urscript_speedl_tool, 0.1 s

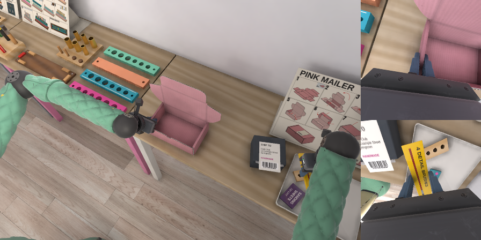R 385 832 273, 1 100 0, 100 -1 -3, 38. L -179 907 549, 31 77 56, 87 1 -50, 9. Base. Camera 959, -6 86 51, 100 7 0

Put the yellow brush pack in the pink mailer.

speedl(in_tool([0.141, -0.244, -0.001, 0.04, -0.01, -0.99]), a=5) # right
rq_move(181) # right
speedl(in_tool([0.000, 0.000, 0.000, 0.00, 0.00, 0.00]), a=5) # left
rq_move(240) # left
set_base([0.000, 0.000, 0.00])
